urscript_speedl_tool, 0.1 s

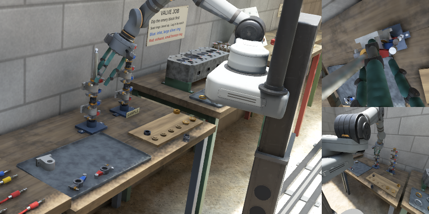R -185 585 1706, -46 88 -12, 19 22 96, 54. Base. Camera 812, 4 37 93, 99 -12 0

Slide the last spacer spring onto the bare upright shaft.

speedl(in_tool([-0.074, 0.039, -0.139, 0.00, 0.00, 0.00]), a=5)
rq_move(148)
set_base([0.000, 0.000, 0.00])
